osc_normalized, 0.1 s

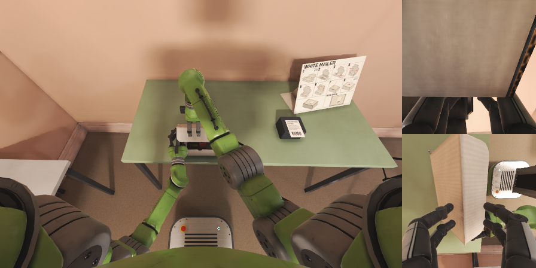R 521 30 211, -2 0 -100, -100 -1 2, 55, tips 18 -36 147, 18 35 147, -18 36 147, -18 -36 147. L 554 118 125, 100 6 7, -6 100 -6, 0, tips 18 8 146, 18 -5 146, -18 -6 147, -18 7 146. Base. Head 0 57. Camera 102 1 808, 54 0 -84, 0 -100 0

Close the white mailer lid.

[0.000, 0.000, -0.019, 0.000, 0.000, 0.000, 0.13, 0.000, 0.000, 0.000, 0.000, 0.000, 0.000, 0.000, 0.000, 0.000, 0.000, 0.000, 0.000, 0.000, 0.000, 0.000, 0.000, 0.000, 0.000, 1.00, 0.000, 0.000, 0.000, 0.000, 0.000, 0.000, 0.000, 0.000, 0.000, 0.000, 0.000, 0.000, 0.000, 0.000, 0.000, 0.000, 0.000]
